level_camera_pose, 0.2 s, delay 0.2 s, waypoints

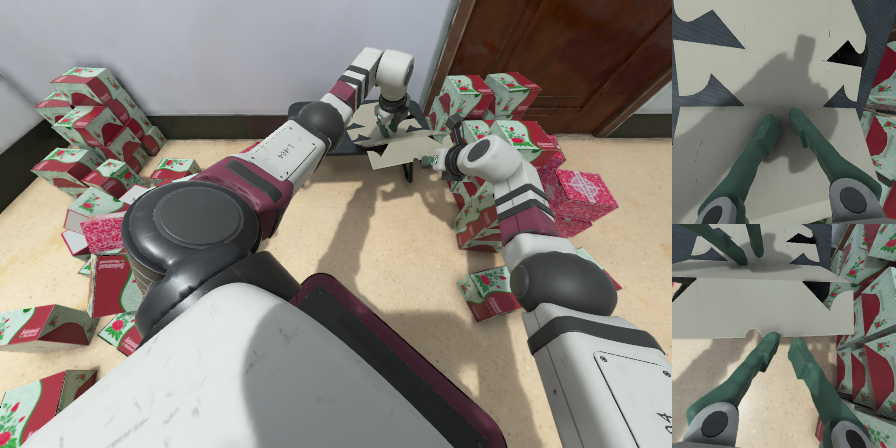R 258 415 475, -10 67 73, 99 10 5, 14. L 164 417 622, 16 92 37, 78 -35 53, 14. Camera 654, 0 84 55, 100 0 0
R565604369490567573599510505014 L541604405516592537578465553014

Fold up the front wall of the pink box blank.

R563603370488567573599510506014 L542605405516592536577465554011
